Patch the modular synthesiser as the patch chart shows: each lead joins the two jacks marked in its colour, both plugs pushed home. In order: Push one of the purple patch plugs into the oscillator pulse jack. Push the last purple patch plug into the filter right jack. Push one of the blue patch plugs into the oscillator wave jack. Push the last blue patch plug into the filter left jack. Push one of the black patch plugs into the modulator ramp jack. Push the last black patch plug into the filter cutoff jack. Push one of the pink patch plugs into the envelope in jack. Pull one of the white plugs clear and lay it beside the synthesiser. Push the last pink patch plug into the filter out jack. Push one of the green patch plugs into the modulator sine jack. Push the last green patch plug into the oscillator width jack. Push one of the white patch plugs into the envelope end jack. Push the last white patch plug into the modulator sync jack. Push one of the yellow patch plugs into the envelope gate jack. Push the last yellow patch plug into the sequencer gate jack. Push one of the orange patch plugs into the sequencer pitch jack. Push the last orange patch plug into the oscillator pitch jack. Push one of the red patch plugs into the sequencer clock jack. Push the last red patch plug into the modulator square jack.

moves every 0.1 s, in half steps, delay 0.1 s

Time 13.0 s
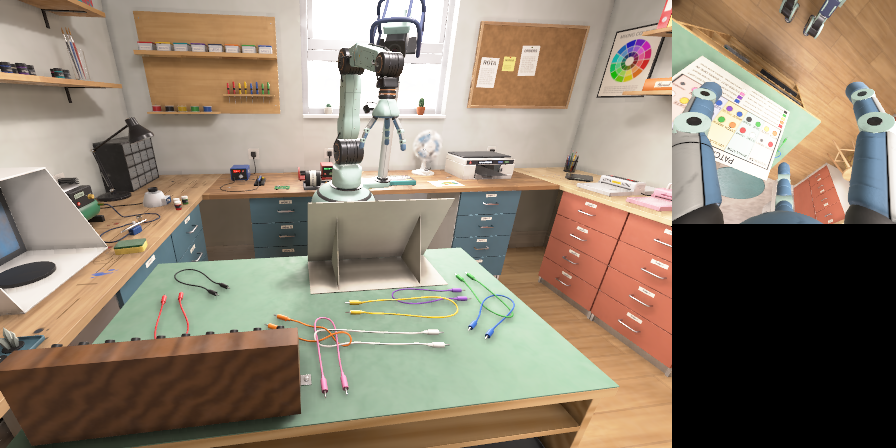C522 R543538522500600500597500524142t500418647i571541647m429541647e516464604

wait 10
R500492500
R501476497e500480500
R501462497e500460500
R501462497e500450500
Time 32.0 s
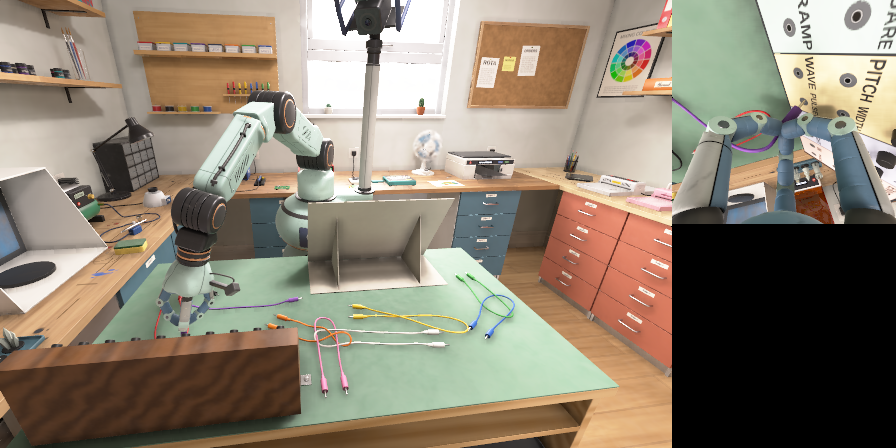C522 R424611372475596489440476423001t500490633i506502630m494507634e460510453

R494504499t500505497i497499499m506494495
R490510500
R490510500
R493506500
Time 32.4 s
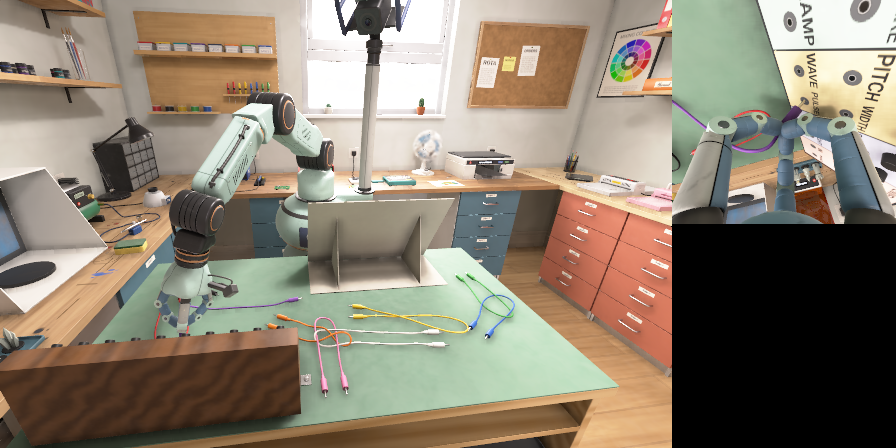C522 R422612372475596489440476423001t500490633i505502630m494507634e459511452

R494504499
R499504498
R508502494
R518500490
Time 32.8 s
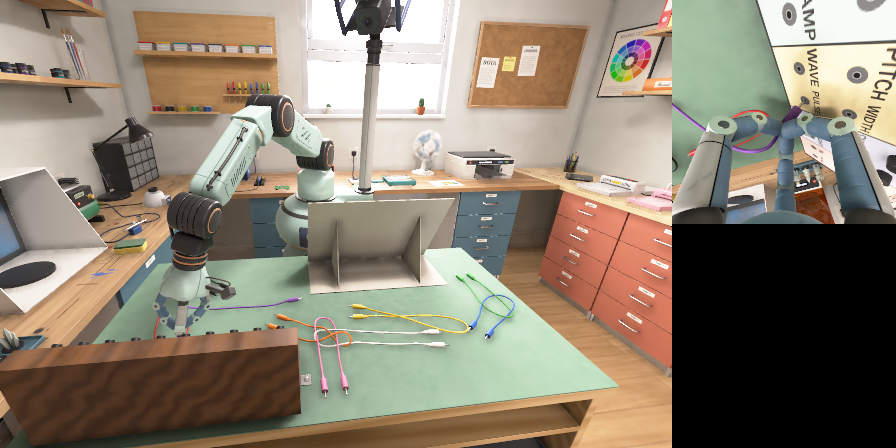C522 R422613371475596489440476423001t500490633i505502631m494507634e459512452

R515502490
R508506490t500506496i496499498m508493494
Ri496498497m509493493
Rt500507495i495498496m510493492
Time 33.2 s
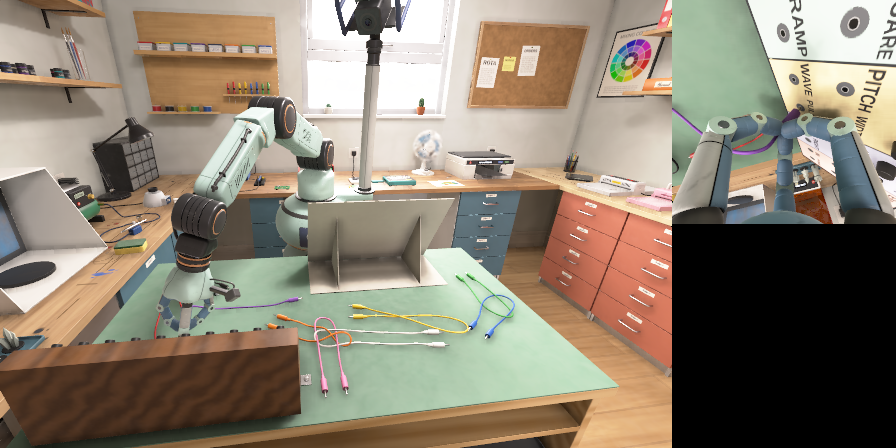C522 R424613370475596489440476423001t500490633i505502631m493506634e460513451

hold
Ri495498497
R501504497t500509494i493497495m512492490
Rt500514489i486493488m519488482
R501508494t500519484i480489480m525484473
R500510490
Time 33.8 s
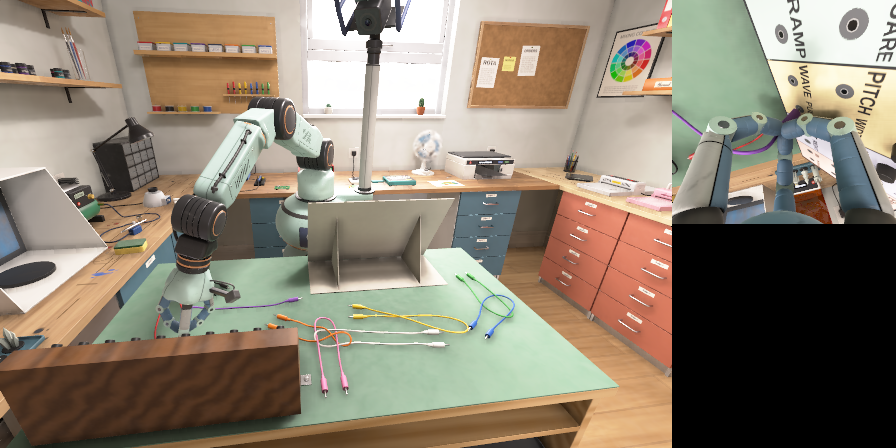C522 R424613370475596489440476423000t500490633i505502630m493506634e460514451

R501514487t500520483
hold
hold
R503508493m525484472
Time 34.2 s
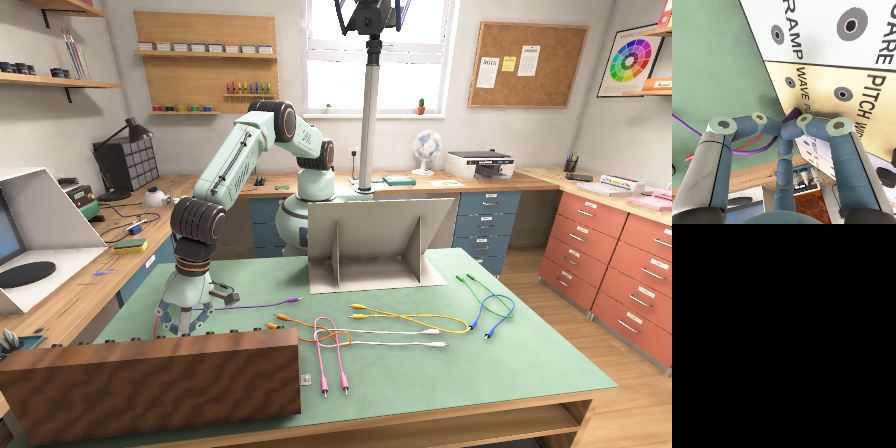C522 R424614369474596489440476424000t500490633i504502630m492506634e460516450

hold
R501506494t500520484m525484473
R502504499t500515488i486493487m519487480
R499500503t500504495i498499497m507495492
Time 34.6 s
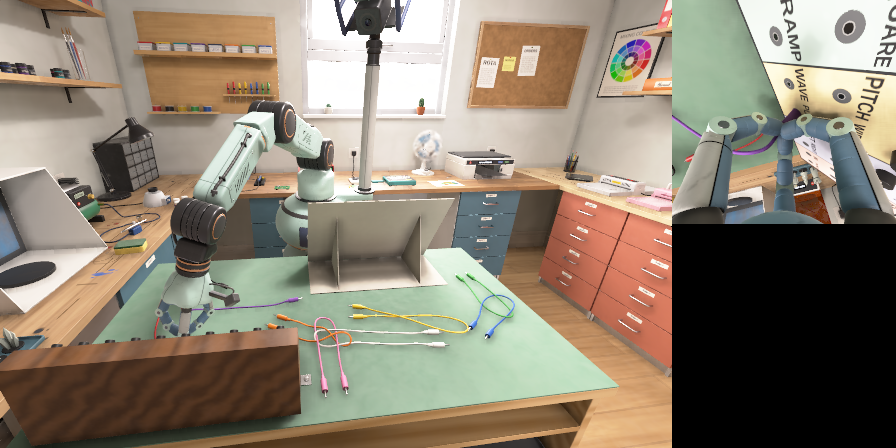C522 R424614369474596489440476424000t500490633i504502630m492506634e460516450

Rt500491500i512507502m492503498
Rt500489500i514508502m489504498
Rt500488501i512508503m488505499
Rt500495500i505504502m494503501
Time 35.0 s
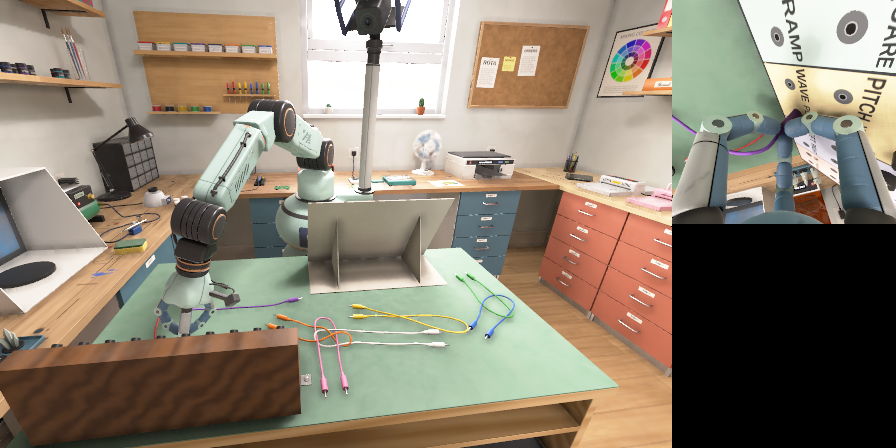C522 R424615369475596489441476423014t500484633i512506631m488507632e460515450

Rt500500499m499501501
Ri502501501
Rt500501500
hold
Ri502502501
hold
R502498499
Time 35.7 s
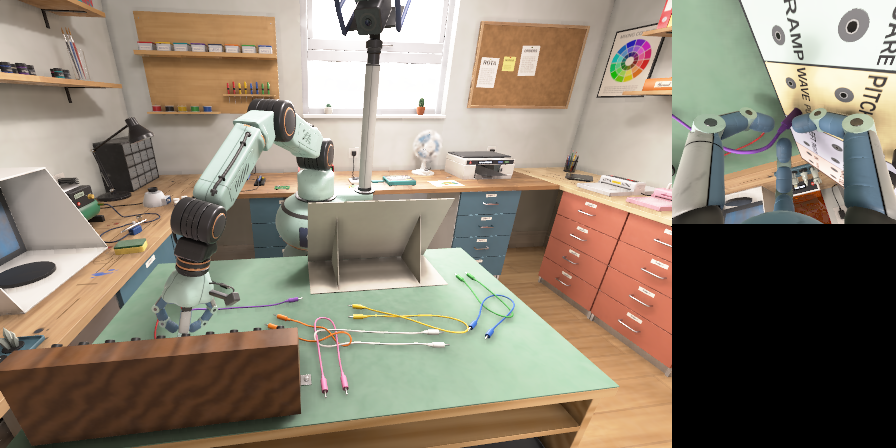C522 R424614369475596489441476423024t500480633i516509632m483510633e460515451

R506480501500498500500
R509458503500494500500i502502501
R514436513504476495500i501500500
R520424525508456490500i499499500
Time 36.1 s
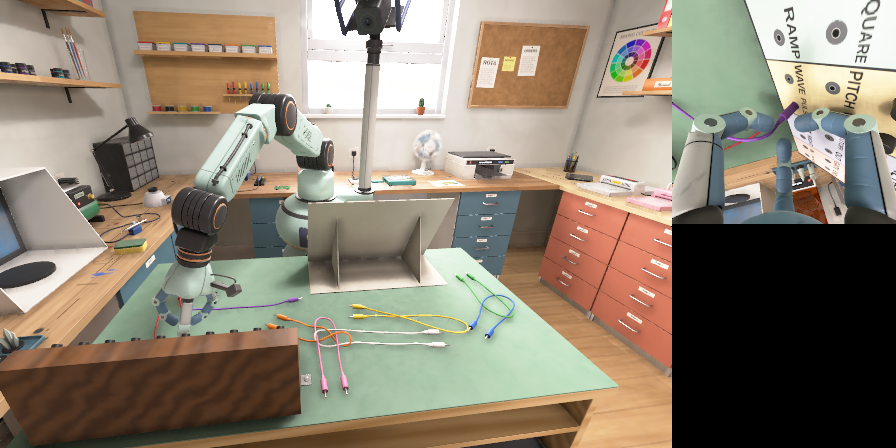C522 R426608369476596488444476421025t500480633i518511633m483510633e461511452

R535446546515442483500
R551480567520438476500i499500500
R560502575521436474500t500504498i495497497m505497497
R562514579518436473500t500501500i499499500m501499500
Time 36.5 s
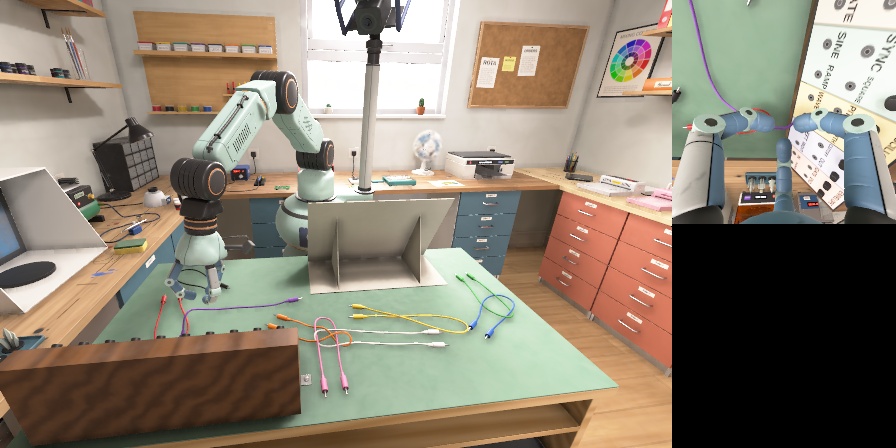C522 R435599381493599492480491402024t500480633i517510633m483510633e461498459

R561522577513436469500t500505497i493496496m507496496
R560528575510438466500t500499501i501500501m499500501
R561530577507438464500t500500501
R561532574503440462500
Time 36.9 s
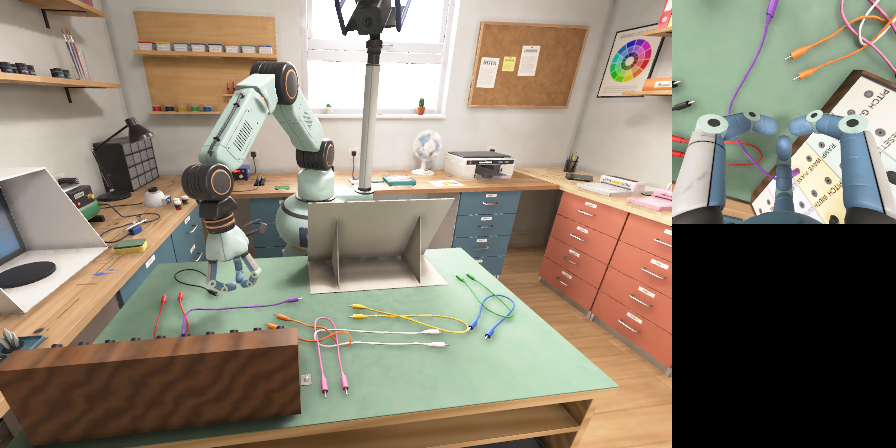C522 R448604398517599503526498403016t500483631i514508631m487508631e460493463

R562538571499442460500i501501501
R560544568495446457500
R553552558493454459500
R545556547491464462500
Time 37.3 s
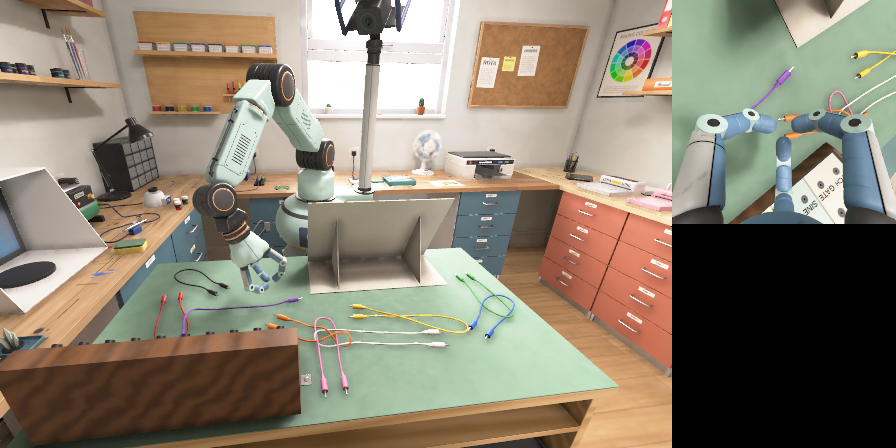C522 R462612413542590513561483422020t500482632i515509632m485508632e458494463

R533552530496478476500
R520538515503490491500
R511522505
hold
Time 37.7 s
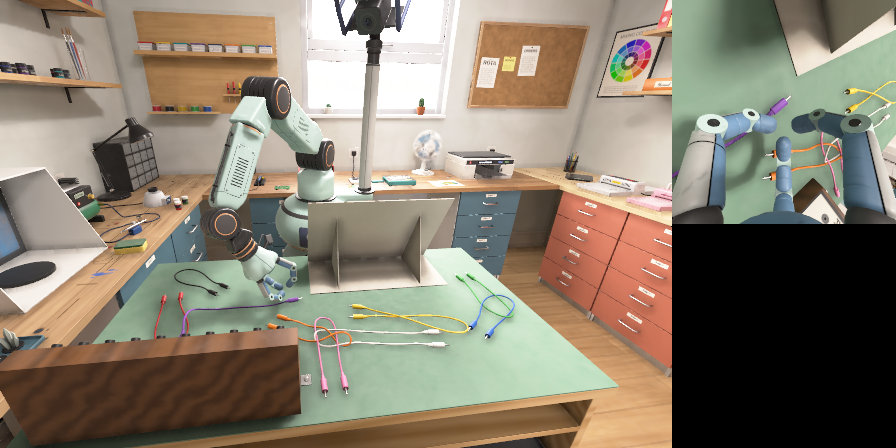C522 R469621419552583519568472432020t500482632i515509633m485508632e456502458

hold
hold
R505514507
R511526512500502500500
R511530512
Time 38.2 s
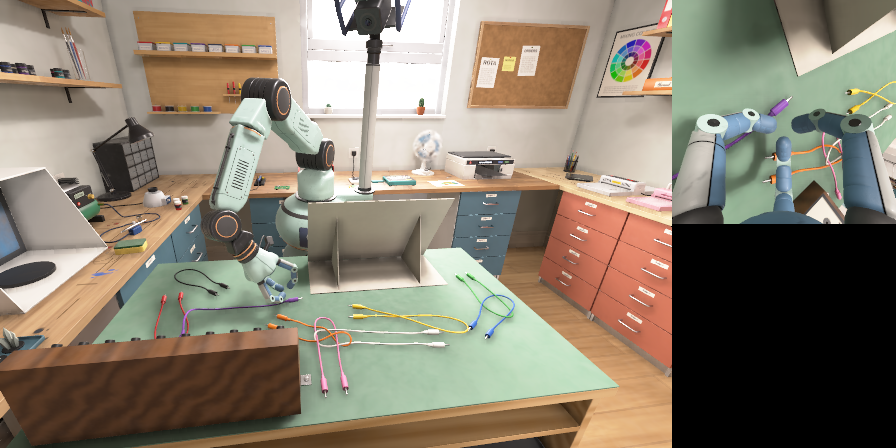C522 R469623419552583519568472432020t500482632i515509633m485508632e456503458

R507524510
R503520505
R502520503
R500520500
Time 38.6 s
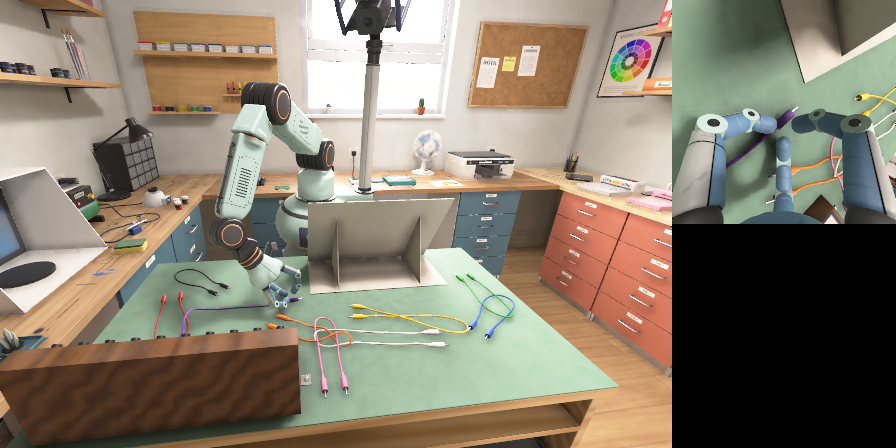C522 R471628421553583518567472431020t500482632i515509633m485508632e456505456

R500518500
R500510500
Rt500499501
hold
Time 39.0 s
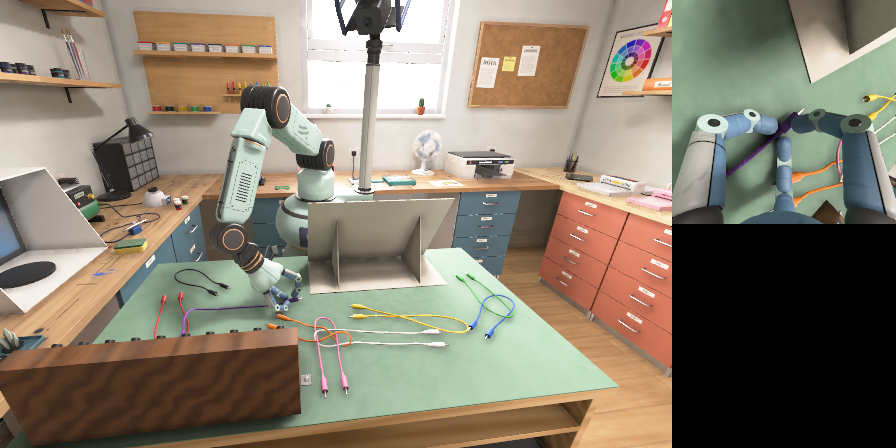C522 R471631422552583518567473431019t500483631i515509633m485509632e456507455

Rt500498502
Rt500504501i496498500m503497500
hold
Rt500504501i496497500m503497501
R502506499t500504501i496497500m503497501
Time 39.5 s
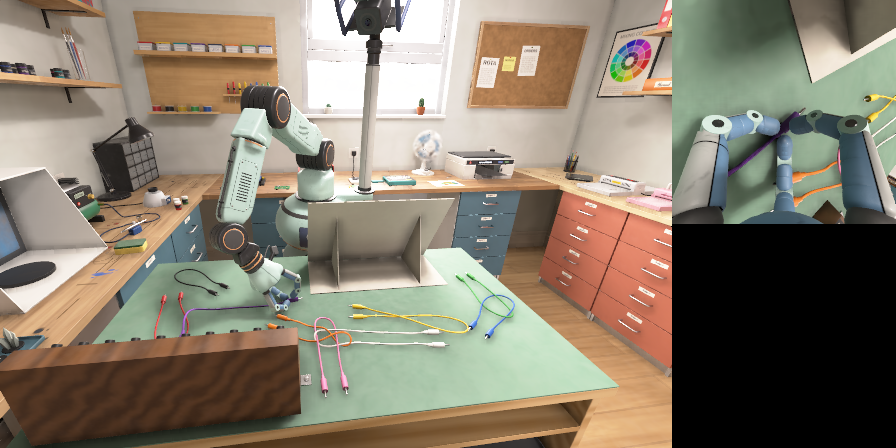C522 R471631421552584518568473431013t500487632i513507633m488508632e456507455

Rt500504500i500499500m504497500
Rt500505500m504497500
Rt500500499
Rt500502498i496498498m503498497
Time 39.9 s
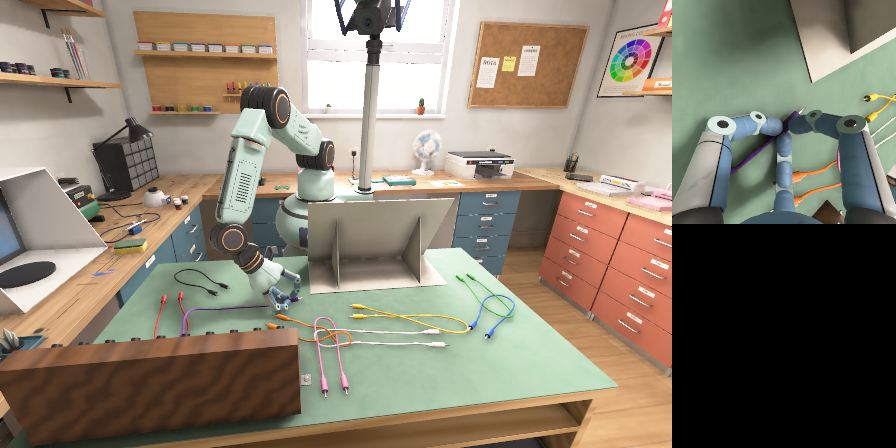C522 R471631421552583518567473431009t500489634i513507633m490507634e455507455

Rt500503497i493497496m505496495
R503502501i494497497m504497496
R503488501499500498500i495498498
R499468498496500501500i499499501
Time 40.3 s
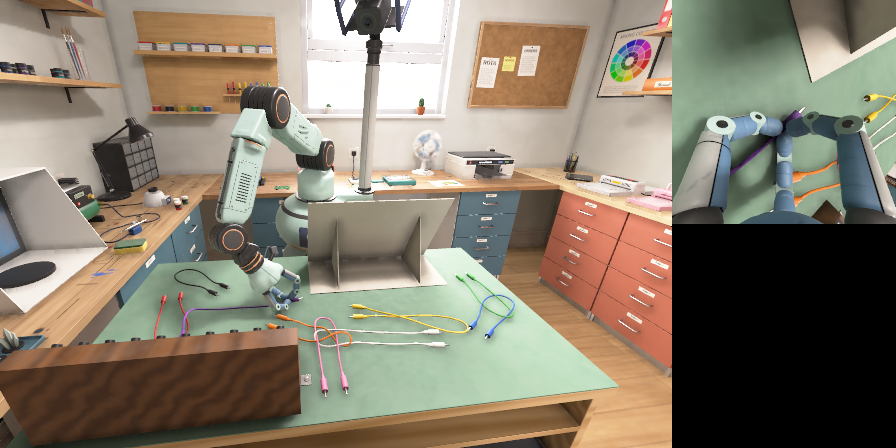C522 R471631421552583518567472431006t500489633i509505630m491506632e456507455

R483442490491504504500i501500501m504496496
R466428480486506505500t500503498i498499499m504497497
R446430464485508506500
R432438455484512509500
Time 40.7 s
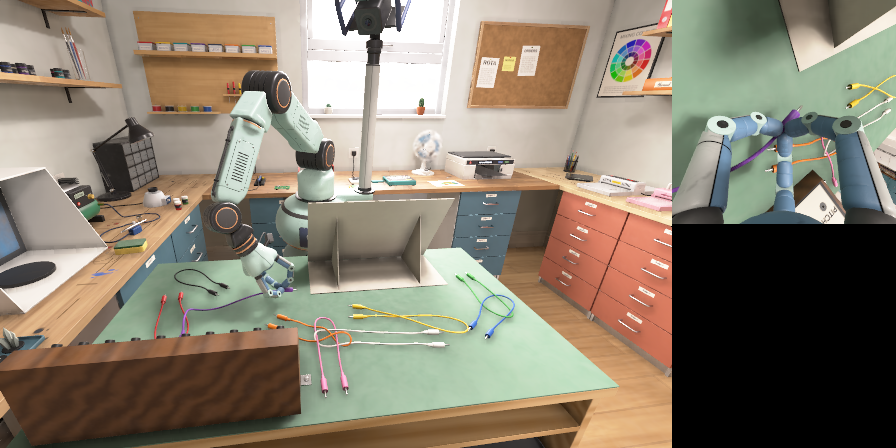C522 R466618418550586509566469432005t500490632i509505631m491506632e456498461

R425446448490520514500
R421452445498530518500
R421456443507546527500
R420458441513560532500i499499500
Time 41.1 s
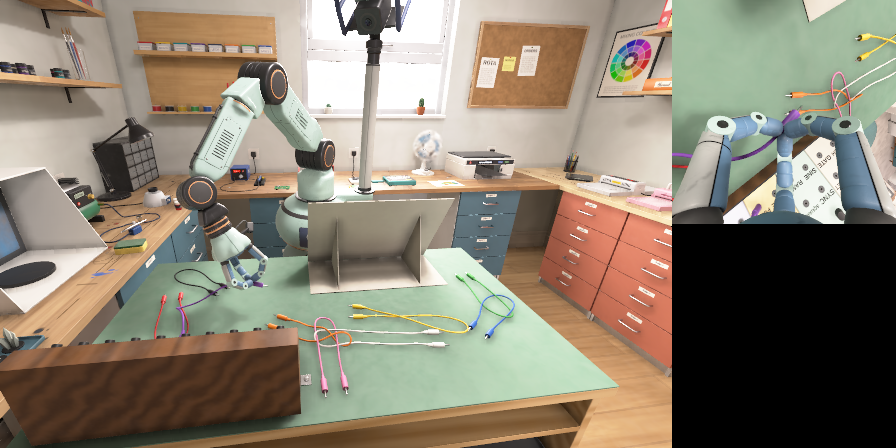C522 R449607406540592497556473422004t500490632i508505630m491506632e452493466

R421464438513568532500t500504498m505496497
R419472437510572532500i498499499m506496496
R417484436504576531500t500505497i497498498m506495495
R417492436498578528500
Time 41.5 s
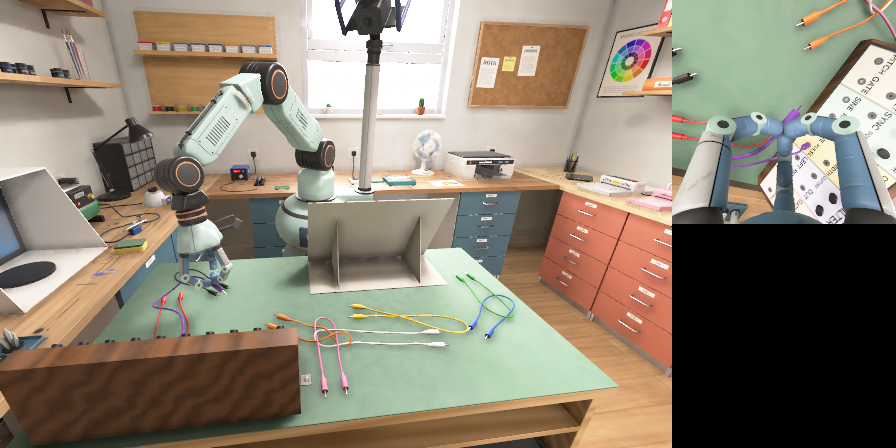C522 R430600392514599491514489402003t500490633i507504630m492506633e453493466

R417496433494578526500t500505497m506495495
R417504433488578525500
R428524438486574522500i498499499
R441540443484564519500
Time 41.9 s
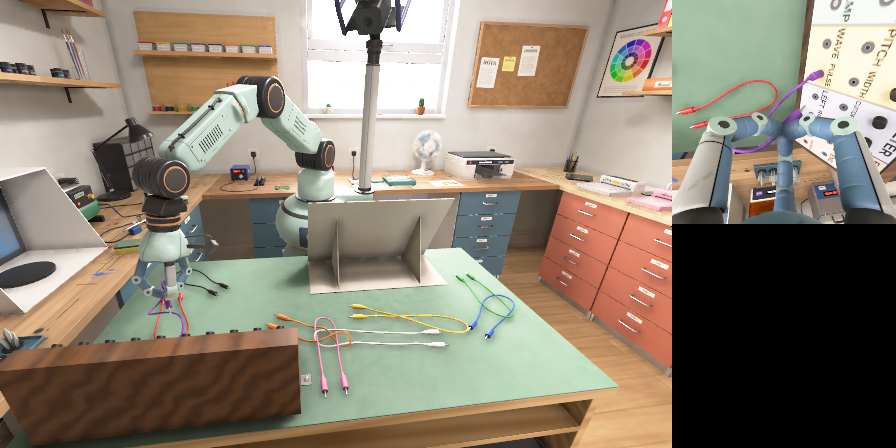C522 R411599378488598485460481410002t500491632i506504629m492506633e451501461

R465548461489538512500
R488544479496514505500
R500528493
R502510499t500504498i500500501m504496497
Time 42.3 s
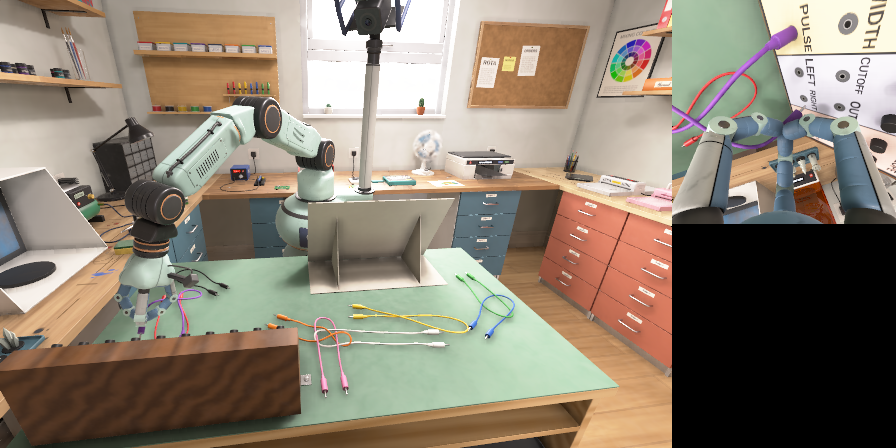C522 R405608371478596484441474424002t500491632i506504629m492506633e449513455

hold
hold
Ri499499500m505495496
hold
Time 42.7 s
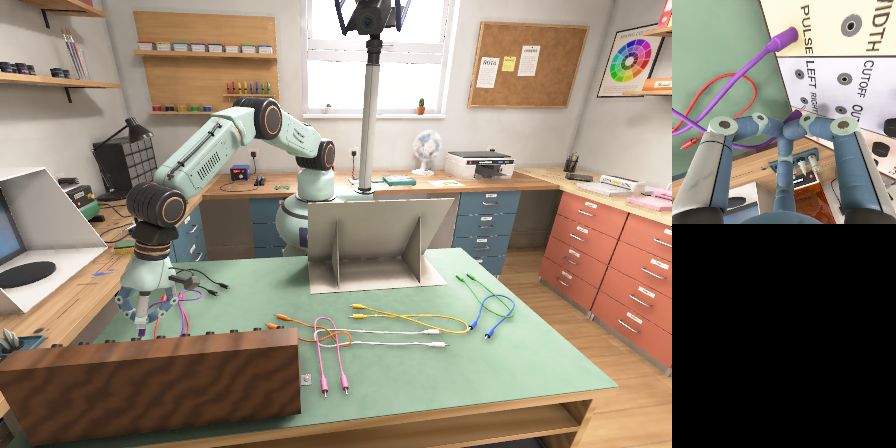C522 R405609370478596483441473424002t500491633i506504630m492507633e449514454

hold
hold
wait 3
R500508500
R499516498
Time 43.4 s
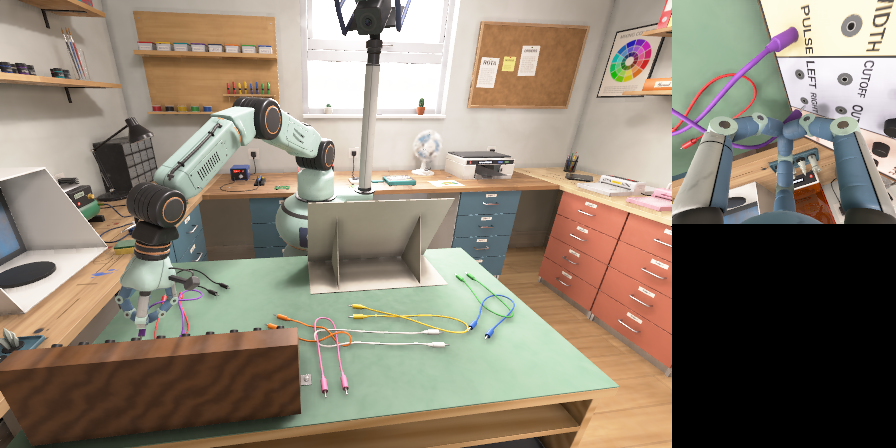C522 R405609370478596483441473424002t500491633i506504630m492507633e449514454

R499516496
R501510494
R501504497
hold
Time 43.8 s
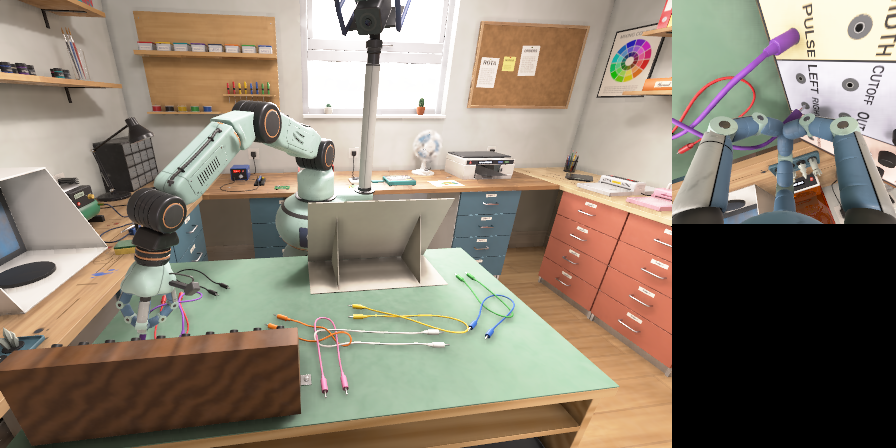C522 R405612370478596483441473424002t500491633i506504630m492507633e449516453

hold
R493506497m506495496
R488510496t500505497i498499499
R489510498
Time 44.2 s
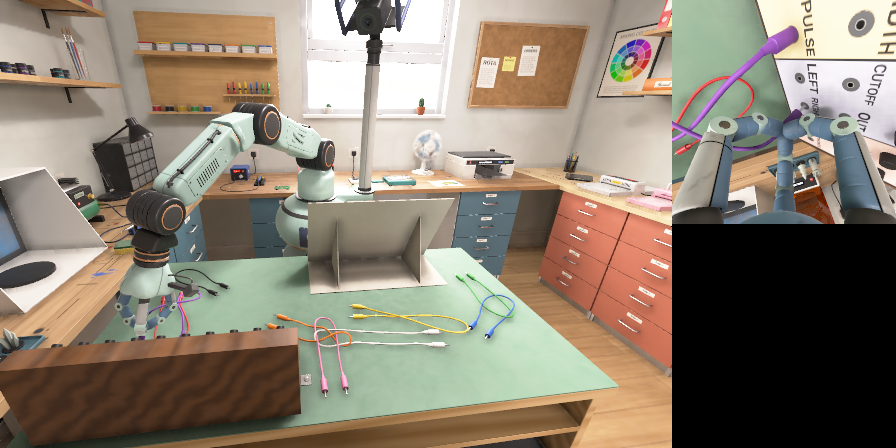C522 R404613369478596483441473424002t500491633i506504630m492506633e449517453

R492506498m506495495
R494506499
R499504498
R506500491
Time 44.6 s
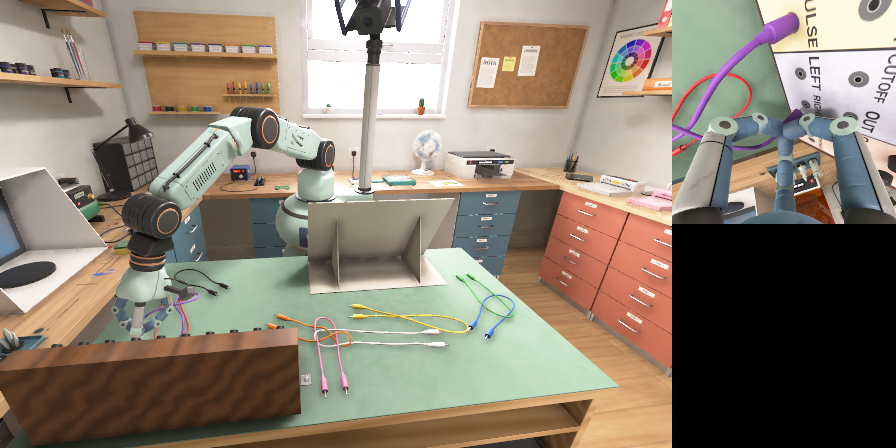C522 R402614369478596484441473424002t500491633i506504630m492507634e448520453

R511496485
R510500486i498498499m506494495
R506506488t500506496i497498498m507494494
Rm508494494
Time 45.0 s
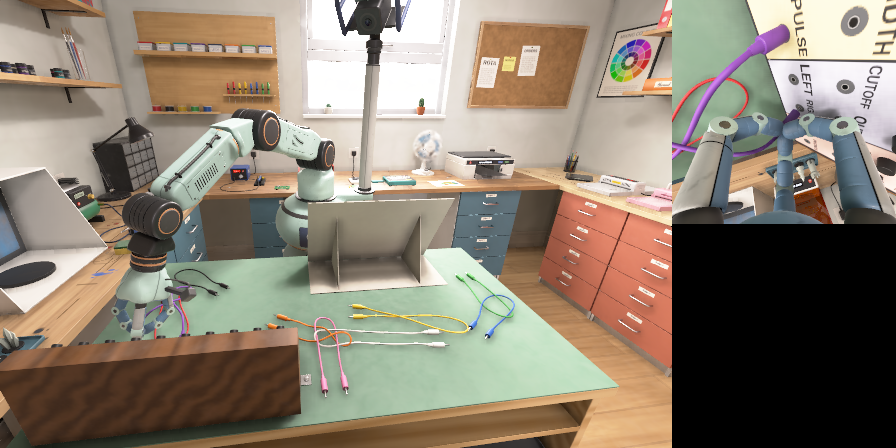C522 R404613367478596483441473424002t500491633i506504630m492506634e448521452

R499504496i496498497m509494493
hold
hold
hold
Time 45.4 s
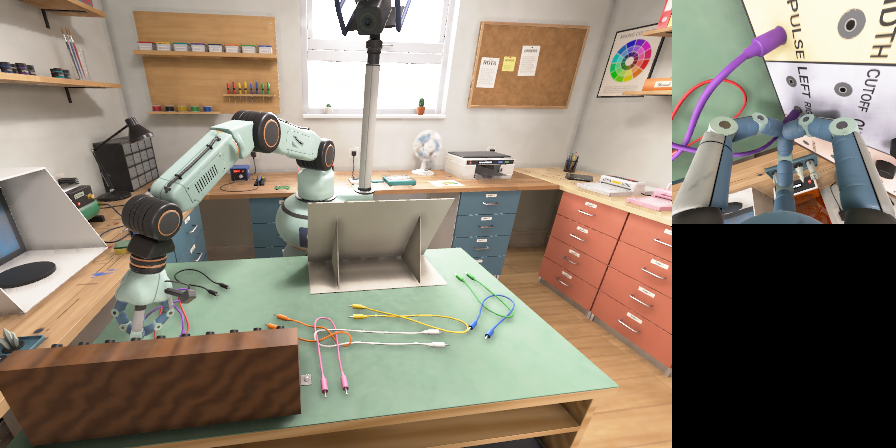C522 R404614367478596484441473424001t500491633i505504630m492506633e448522452

R501506494
Rt500511492i491494493m514490488
R500510490t500517487i484491485m521486479
R501512487t500519484i482489481m524485475
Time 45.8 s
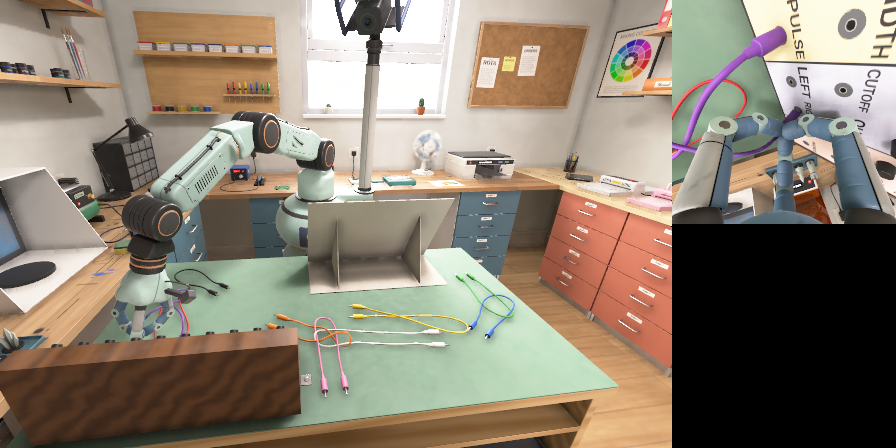C522 R404614367478596484441473424001t500491633i505503630m492506633e448522452

R502512489
hold
hold
R501506494
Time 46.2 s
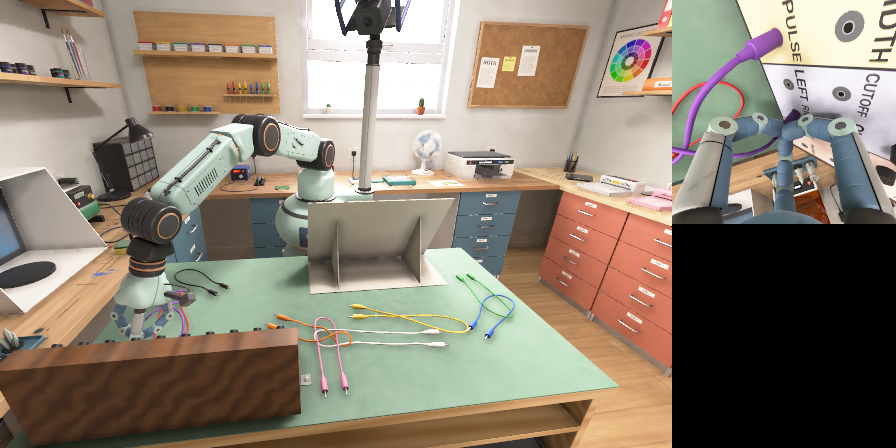C522 R404615366478596484441473424001t500491633i504503629m492507633e448524451

Ri483489482
R501504497t500515488i487492488m519487481
R501500502t500505495i497498497m508493492
R499500503t500490501i511506503m493502499
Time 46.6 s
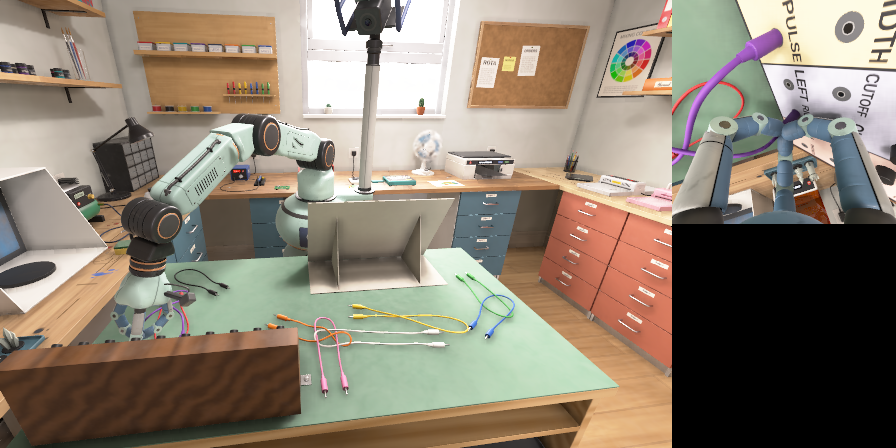C522 R404615366478596483441473424001t500491633i505503629m492507633e448524451

Rt500488501i513507503m490504499
Rt500487501m489505500
Rt500495500m494503501
Rm498501500
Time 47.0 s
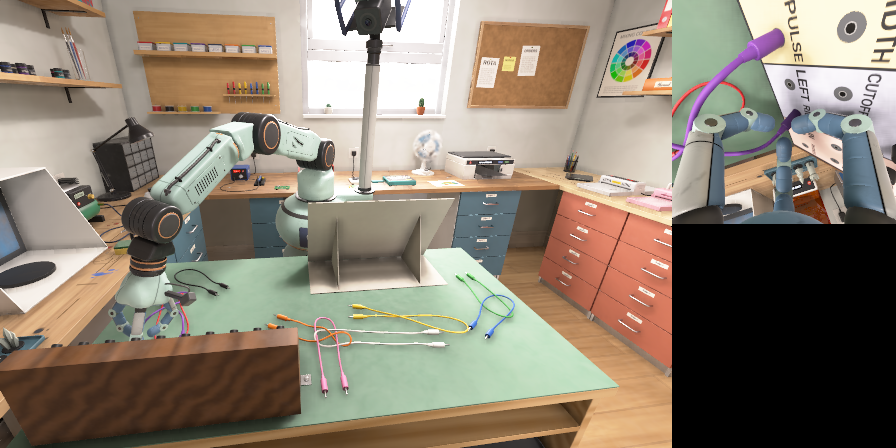C522 R404615366478596483441473424024t500479633i516510632m483510632e448523451

Rt500502499m501500500
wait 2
R506478501
R511454502498498501500
R513432508t500504498i495497497m505497497
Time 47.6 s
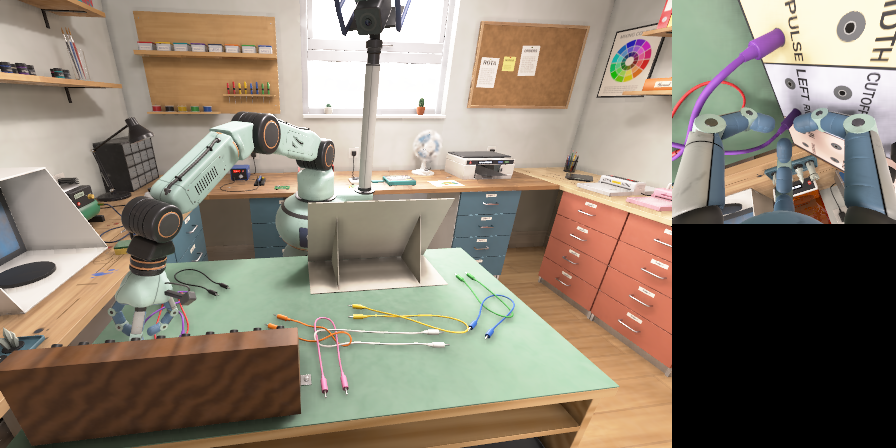C522 R404613366478596483441473424024t500480632i517510632m483510632e449522452

R512424514497500499500t500501500i499499500m500499500
R509432513496500501500t500505498i493496496m507496496
R505454511t500499501i501500501m499500501
R503476505t500503499i495497498m505497498
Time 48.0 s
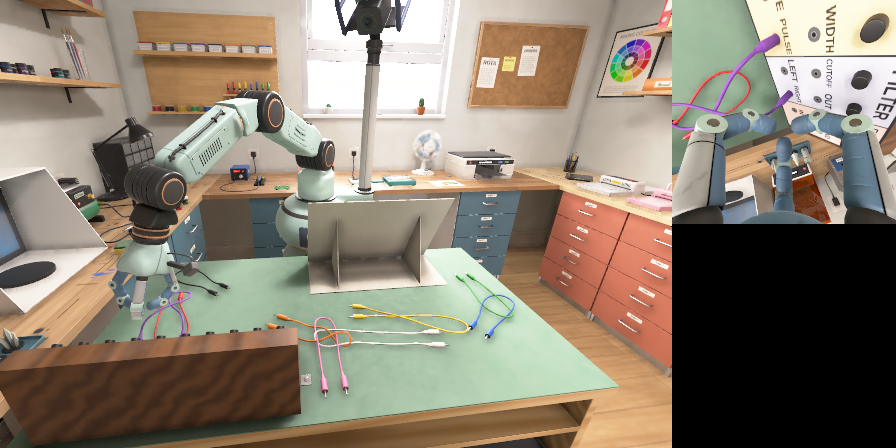C522 R407598368477595480442470424018t500483631i515508631m485509631e451508456

Rt500498502i503501503m497501503
R500500500
Rt500498501i503502502m497502502
hold
